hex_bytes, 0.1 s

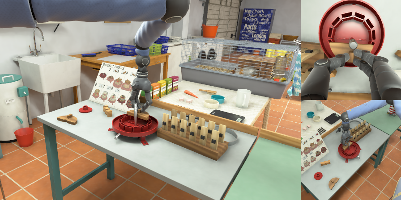R -33 485 1196, -1 100 -1, -82 -1 58, 8, tips 0 -15 176, 15 16 177, -15 16 178. Base. Camera 1415, 1 34 94, 100 -4 0

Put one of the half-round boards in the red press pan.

807808833800800800FFF800800800800800800800800800800800800
